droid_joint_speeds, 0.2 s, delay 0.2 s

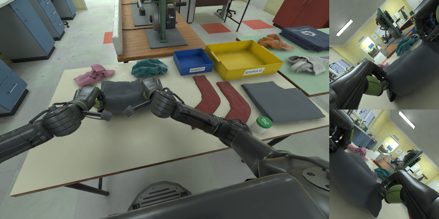R joints 42 19 -55 120 -4 -87 49, 510 -26 103, 46 0 -89, 88 17 45, 0, tips 27 51 120, 24 64 127, 4 48 121, -13 52 122, -28 53 109. L joints 61 57 -75 129 12 -66 70, 510 178 101, 46 0 -89, -88 17 -45, 0, tips 18 -46 121, 23 -62 127, 3 -59 126, -12 -51 122, -28 -53 110. Torso joints 335. Base. Head -12 52. Camera 96 -14 516, 60 -13 -79, -21 -98 0

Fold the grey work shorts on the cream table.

[-0.24, 0.04, -0.12, 0.17, -0.18, -0.06, 0.09, 1.00, 0.000, 0.000, 0.000, 0.000, 0.000, 0.000, 0.000, 0.000, 0.000, 0.000, 0.000, 0.000, 0.000, 0.000, 0.000, -0.26, 0.11, -0.06, 0.18, -0.26, -0.02, 0.17, 1.00, 0.000, 0.000, 0.000, 0.000, 0.000, 0.000, 0.000, 0.000, 0.000, 0.000, 0.000, 0.000, 0.000, 0.000, 0.000, 0.000, 0.000, 0.000, 0.00, 0.00, 0.00]
